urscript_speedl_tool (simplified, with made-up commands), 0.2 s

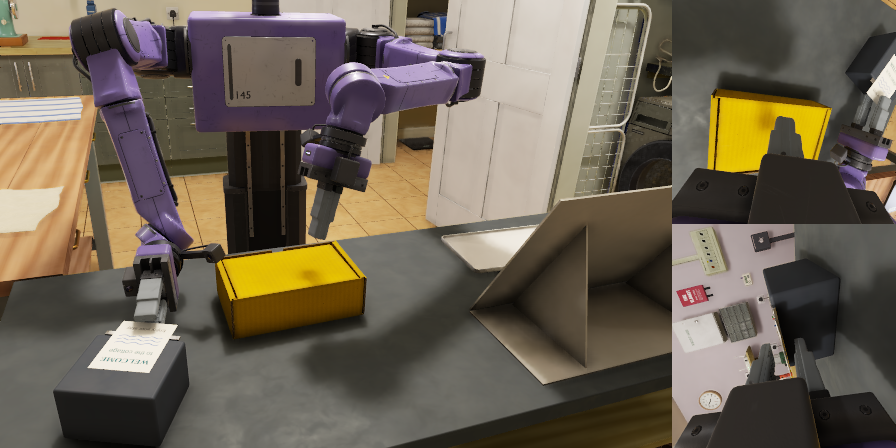R -242 445 625, 15 13 -98, 1 99 14, 26. L -16 360 756, -24 92 -32, -88 -34 -33, 0. Base. Camera 521, 1 42 91, 100 -3 0

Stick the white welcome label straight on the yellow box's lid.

right: speedl(in_tool([0.000, 0.000, 0.000, 0.00, 0.00, 0.00]), a=5)
right: rq_move(249)
left: speedl(in_tool([0.000, 0.000, 0.000, 0.00, 0.00, 0.00]), a=5)
left: rq_move(254)
set_base([0.000, 0.000, 0.00])
